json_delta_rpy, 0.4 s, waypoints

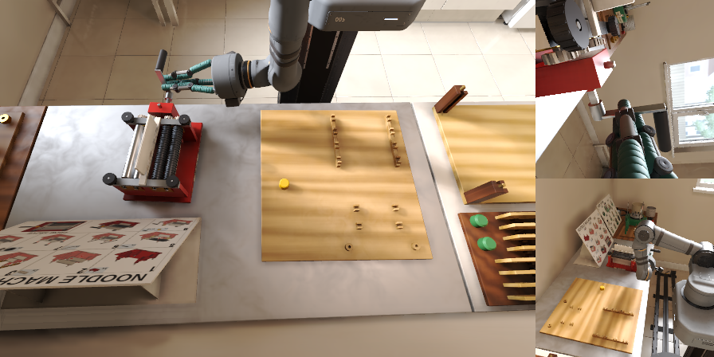R 283 -468 114, -8 -98 -20, 50 -21 84, 9. Base. Camera 763 -239 632, -37 3 -93, 4 100 2

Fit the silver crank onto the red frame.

{"arm": {"position": {"x": 1.8, "y": 0.1, "z": -1.8}, "rotation": {"roll": 0.1, "pitch": 0.0, "yaw": -0.1}, "grip": 0.00}, "base": {"forward": 0.1, "left": -0.2, "turn_left": 0.0}}
